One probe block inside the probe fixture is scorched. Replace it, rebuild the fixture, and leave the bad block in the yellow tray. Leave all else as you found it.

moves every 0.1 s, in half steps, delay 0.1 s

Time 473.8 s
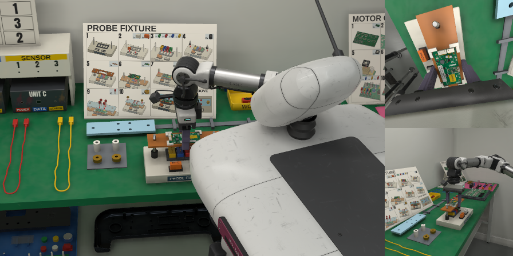C536 R504780613500600500489500599057e589724583

R501508498
R501508498
R500510500
R500510500
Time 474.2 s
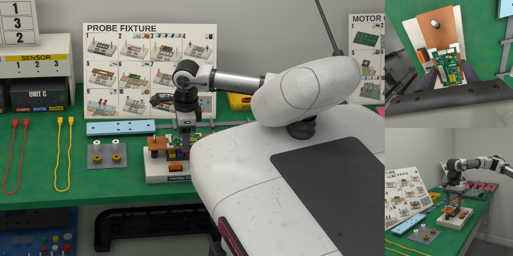C536 R504782613500600500489500599057e590725584

R500510500
R498510499
R497510501
R500510500
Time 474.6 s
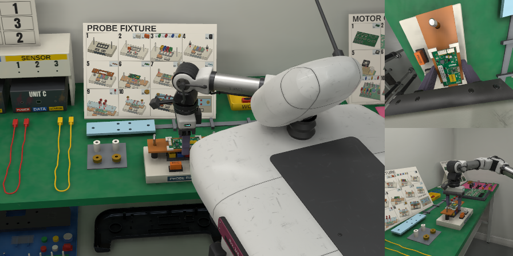C536 R504784613500600500489500599057e590726584

R502510501
R502508501
R500506500
R500506500
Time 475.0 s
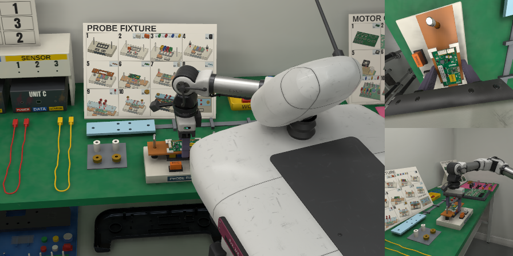C536 R504786613500600500489500599057e590727584

R500506500
R500504500
R500504500
R501504498
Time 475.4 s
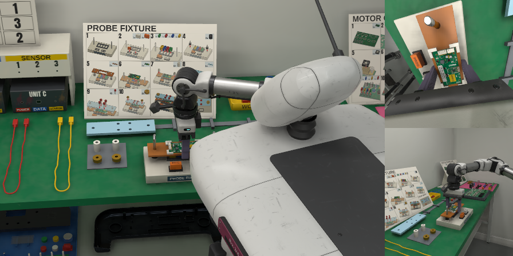C536 R504788613500600500489500599057e590728584

R501504498
hold
hold
R500500500
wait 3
R500500500500500500514
R500500500500500500511
hold
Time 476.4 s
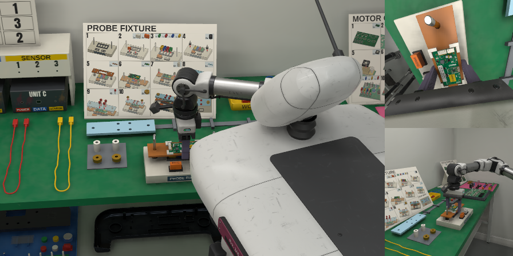C536 R504788613500600500489500599057e590728584

hold
hold
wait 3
R500496500
R498490499
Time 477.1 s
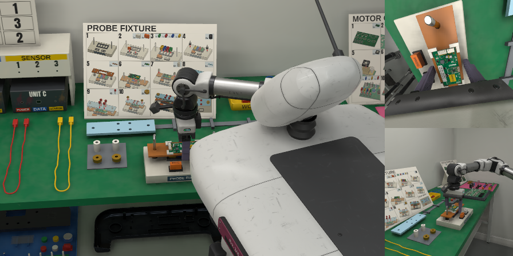C536 R504788613500600500489500599068e590728584

R497482501
R497474501
R500462500
R500452500
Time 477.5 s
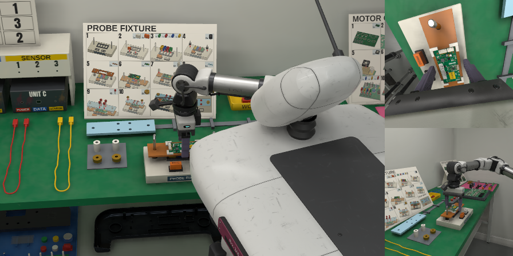C536 R504784613500600500489500599068e589726584

R497438501
R488432504
R462448512
R435470519500500500464
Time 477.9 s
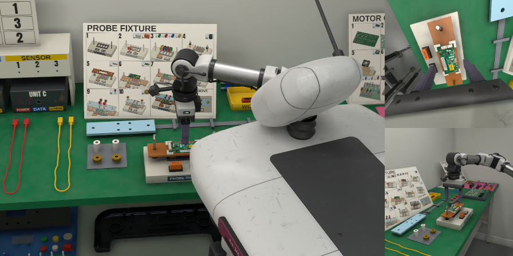C536 R503772613500600500489500599068e588721583

R417488522
R412498521
R414500522
R417500522
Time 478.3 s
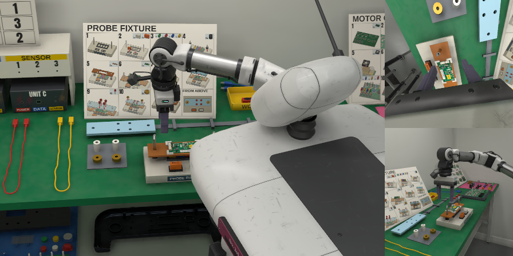C536 R487767618500600499489501599053e571719588

R418500523
R417504524
R419516526
R423530523
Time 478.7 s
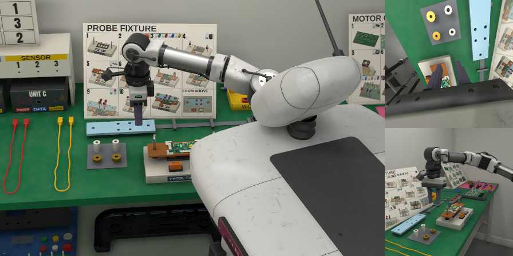C536 R469768622500600499489501599032e553720591

R437552518
R453566511
R474568508
R488558504
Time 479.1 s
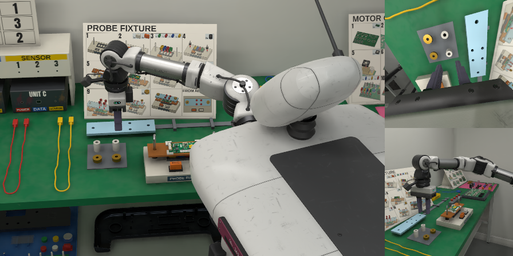C536 R455777626500600499489501599032e539727593

R497544501
R499532502
R500524500
R500516500
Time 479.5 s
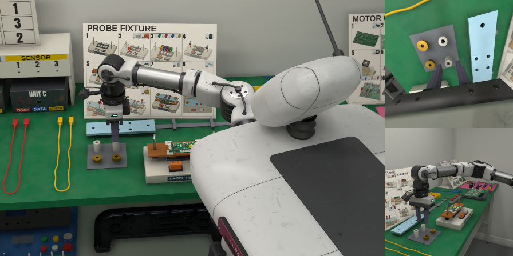C536 R454787627500600500489500599032e538731594

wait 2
R500500500
hold
R500502500
R501506498
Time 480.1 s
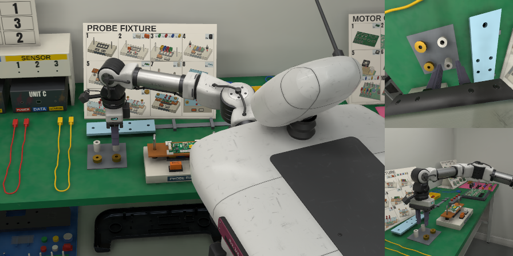C536 R453789627500600500489500599032e538732594

R501512498
R501516498
R501520498
R500520500
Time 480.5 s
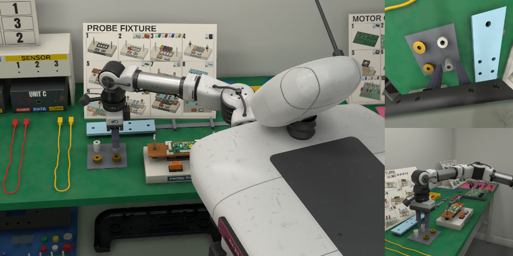C536 R454792626500600500489500599032e538733594

R500514500
R498506499
R500502500
hold
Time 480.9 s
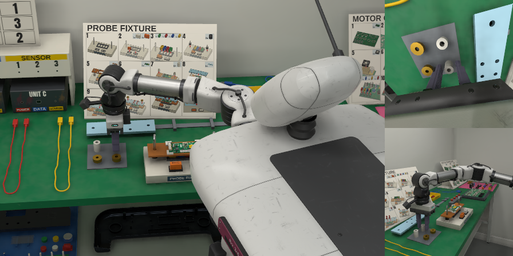C536 R454795626500600500489500599032e539735595

hold
R500500500500500500495
hold
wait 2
R500500500500500500495
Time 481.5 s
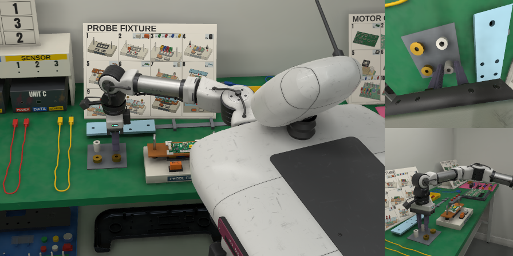C536 R454795626500600500489500599027e539735595

hold
R500500500500500500495
hold
R500500500500500500495
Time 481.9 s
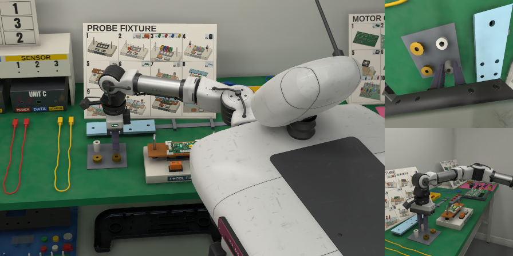C536 R454795626500600500489500599019e539735595

hold
R500500500500500500495
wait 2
R500494500
R500488500
R501480498
R501476498
R498470499
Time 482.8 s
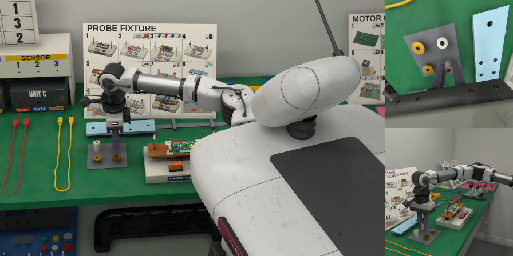C536 R454792626500600500489500599019e539734595

R497464501
R499450502
R502436504
R510424499
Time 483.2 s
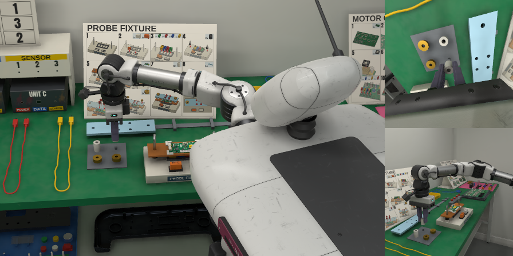C536 R453784626500600500489500599019e538730594

R521420496
R542426493
R560440490
R574460486
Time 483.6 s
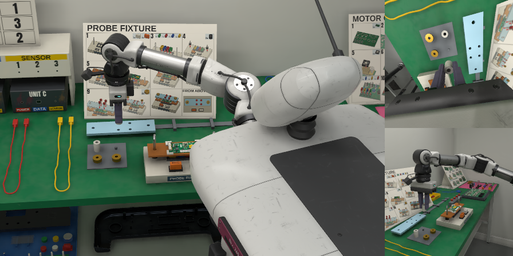C536 R458768626499600500489500599019e541722592

R584480485498500499500
R589492484
R589496484
R589498484
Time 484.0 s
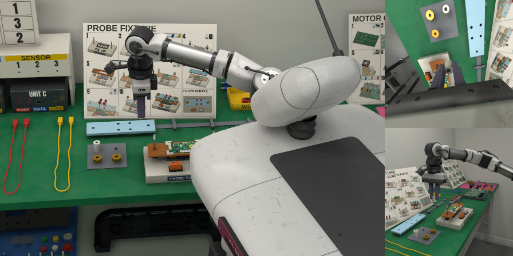C536 R476762623499600500489500599019e559718590

R591500485
R591504485
R590504487
R589502489
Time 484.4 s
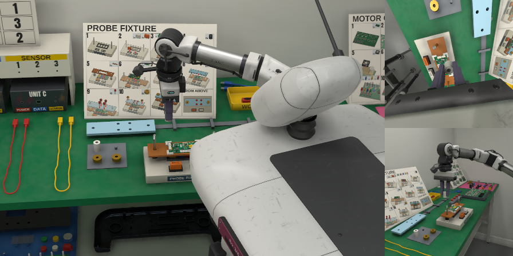C536 R495762619499600500489500599019e578717585

R589500489
R584502488
R579502490
R565506490
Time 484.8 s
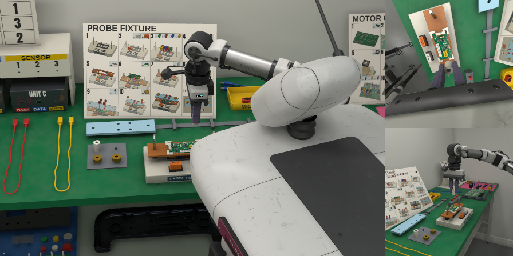C536 R514763617499600500489500599019e594718578

R549510492
R528516496
R513518498
R504516500
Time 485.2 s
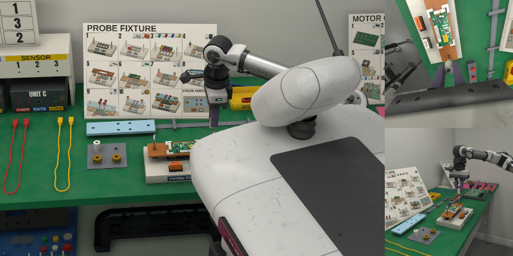C536 R525765615499600500489500599019e603720573

R502512501
R500508500
hold
hold
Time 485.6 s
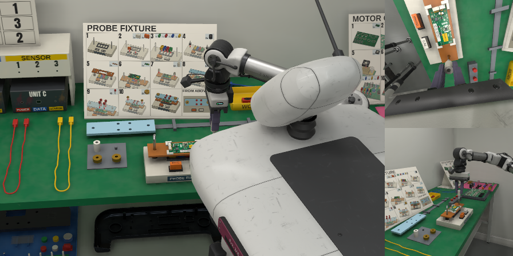C536 R525767615500600499489501599019e604722573

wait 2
R500500500
R500502500
R500504500
R500504500
R500504500
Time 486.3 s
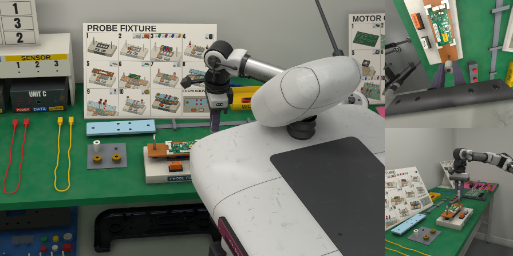C536 R525768615500600499489501599019e604722573

R500504500
R500504500
R500506500
R501506498
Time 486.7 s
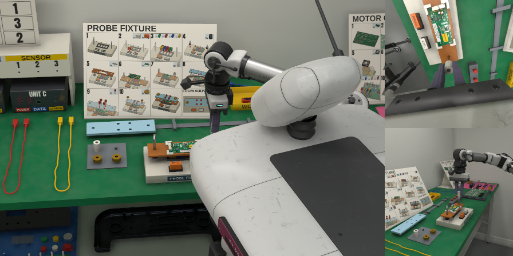C536 R525769615500600499489501599019e604722573

R500506500
R502506501
R500506500
R500506500
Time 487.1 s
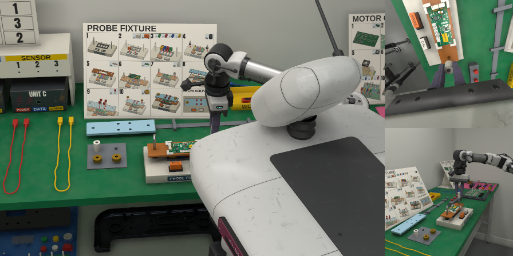C536 R525770615500600499489501599019e604723573

R500506500
R500508500
R500510500
R500512500
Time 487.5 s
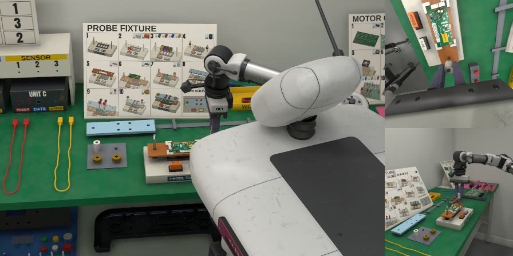C536 R525772615500600499489501599019e605724573

R500512500
R500510500
R500510500
R500512500
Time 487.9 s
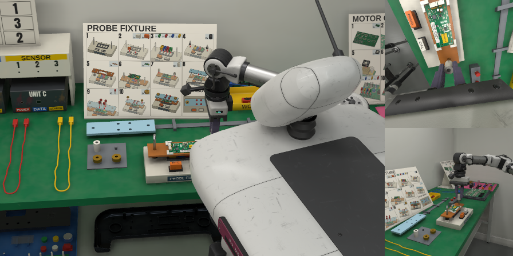C536 R525774615500600499489501599019e605725573

R500512500
R500512500
R500512500
R500512500
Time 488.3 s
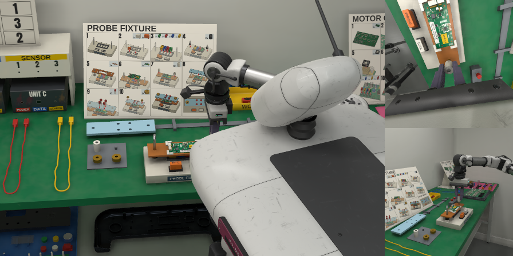C536 R525777615500600499489501599019e605726574

R500510500
R500510500
R499510502
R499510502
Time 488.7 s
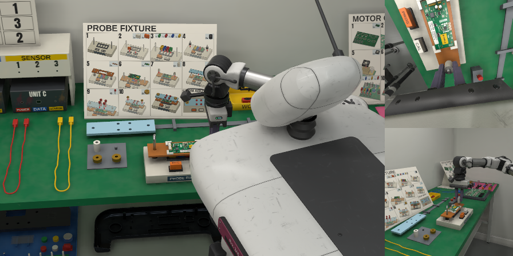C536 R525779615500600499489501599019e605727574

R500508500
R500506500
R500506500
hold
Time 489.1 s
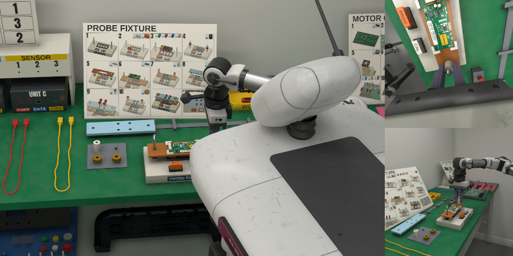C536 R525781616500600499489501599019e605728574

R500504500
R500506500
hold
hold
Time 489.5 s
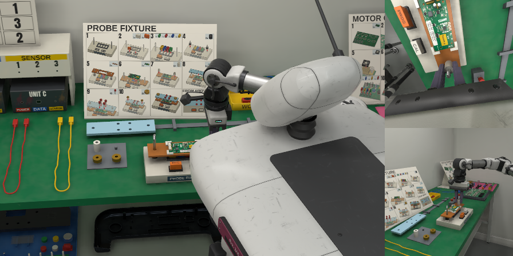C536 R525782616500600499489500599019e605728574

R500502500500500500515
R500502500500500500513
hold
hold
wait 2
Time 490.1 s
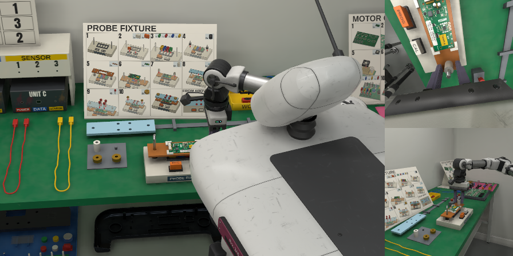C536 R525782616500600500489500599032e606728574

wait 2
R500492500
R500486500
R500478500
R500472500
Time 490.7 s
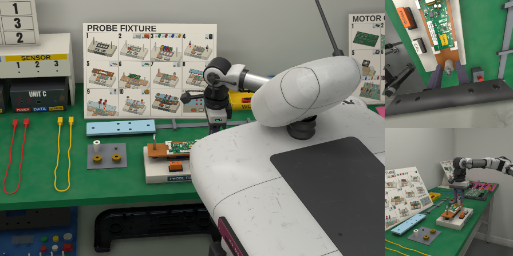C536 R525780615500600499489500599032e605728574

R498462499
R496452500
R478448501
R458450503
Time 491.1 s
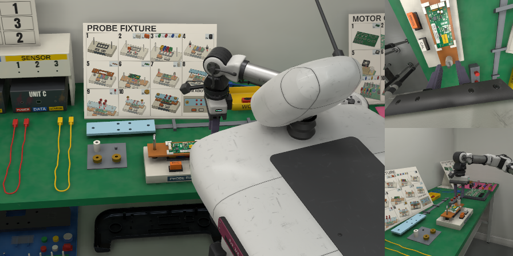C536 R524771615500600500489500599032e604724574

R435470507
R419490509
R411500511
R410500513
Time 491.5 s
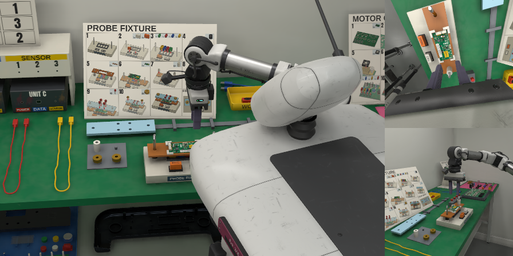C536 R510766617500600499489501599032e593720579

R410500513
R410502513
R410500513
R410500513
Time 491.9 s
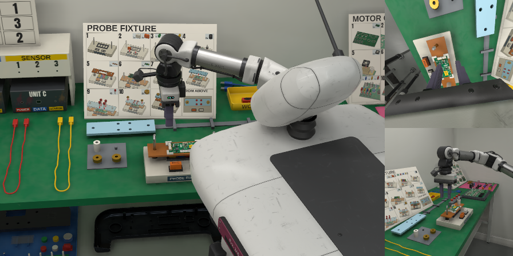C536 R490766620500600499489501599032e576719587

R412500510
R413500508
R412500510
R411500511
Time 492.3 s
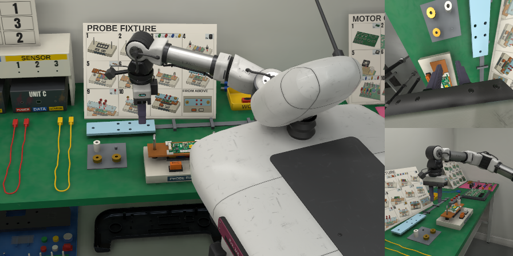C536 R471766622500600499489501599032e558719591

R411500511
R412502510
R415516509
R421534510
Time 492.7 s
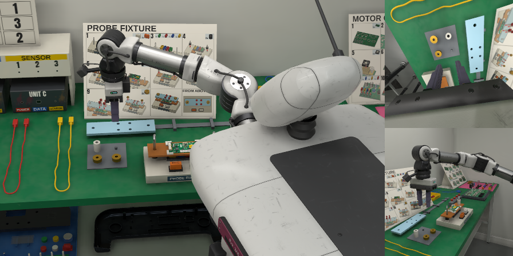C536 R452766624500600499489501599032e537721591

R438556509
R459568506
R479570504
R490560501
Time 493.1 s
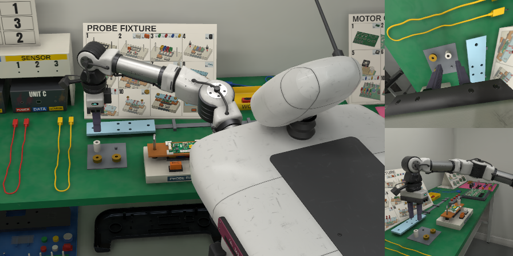C536 R440778625500600499489501599032e523728590

R497546501
R500534500
R500522500
R501514498
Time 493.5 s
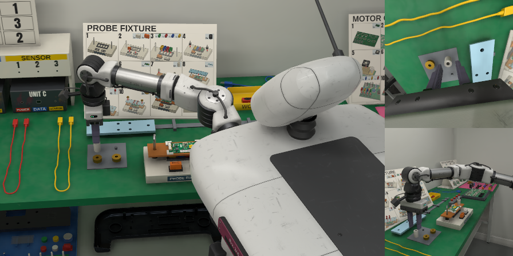C536 R440787625500600499489500599032e523733591

R501508498
hold
hold
hold
R500504500
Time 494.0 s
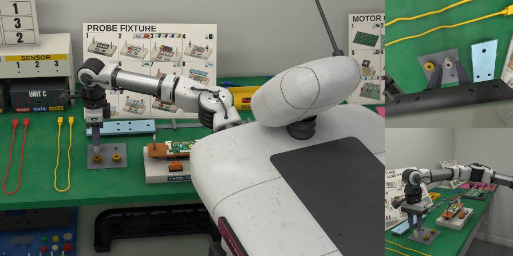C536 R440789625500600500489500599032e524734591

R500512500
R502520501
R502522501
R500520500
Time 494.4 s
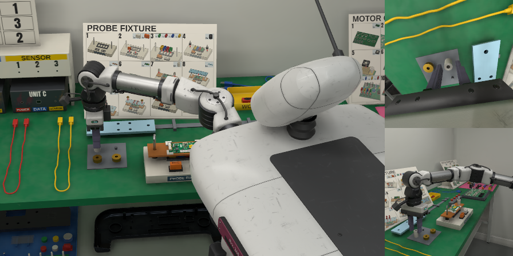C536 R440792625500600500489500599032e524735592

R500516500
hold
hold
hold
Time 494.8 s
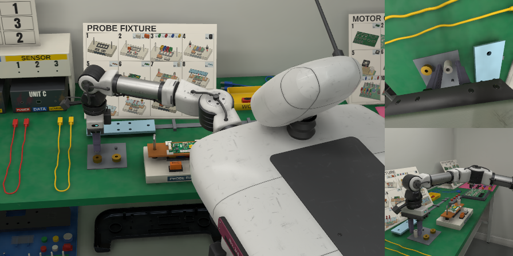C536 R440794625500600500489500599032e524736592

R500500500500502500495
hold
R500500500500500500500
hold
R500500500500500500495
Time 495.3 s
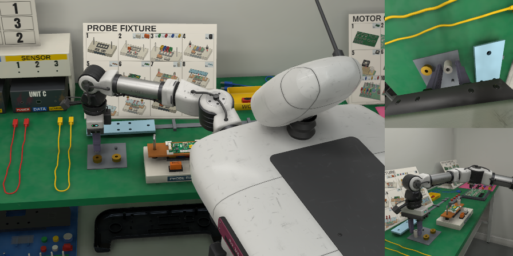C536 R440794625500600500489500599027e524736592

hold
R500500500500500500495
hold
R500500500500500500495
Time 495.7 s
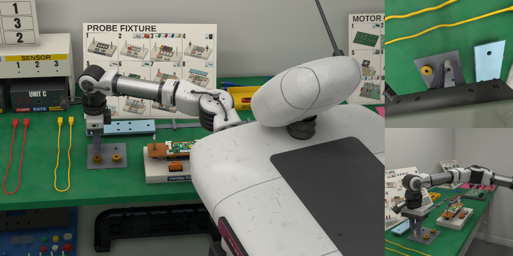C536 R440794625500600500489500599019e524736592

hold
R500500500500500500495
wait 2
R500494500
R500488500
R501482498
R501478498
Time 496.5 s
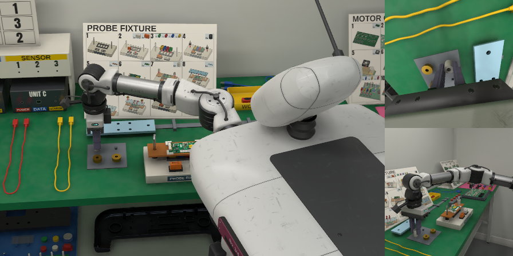C536 R440793625500600499489501599019e524736592

R500470500
R499460502
R499444502
R500430500
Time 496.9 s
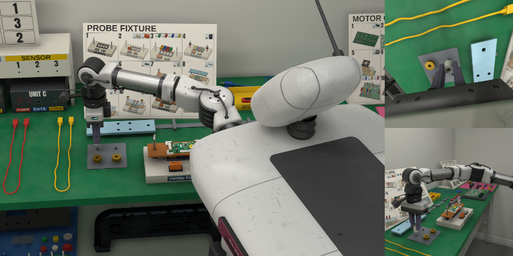C536 R440787625500600499489501599019e524733591

R510418495
R525418490
R547426484
R564442480
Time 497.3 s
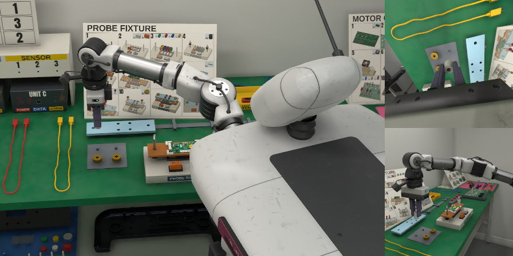C536 R442770624500600500489500599019e525725589

R576464476
R583482471
R587494469
R589498470
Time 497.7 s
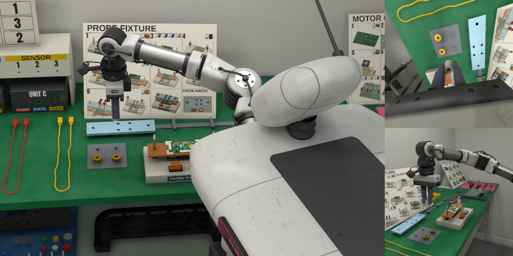C536 R458762619500600500489500599019e542718590

R585502472
R578504475
R564508480
R547512484
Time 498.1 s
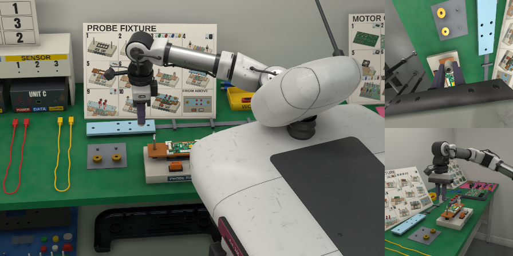C536 R476762613500600500489500599019e562717589

R529518492
R514520497
R505518499
R503514499
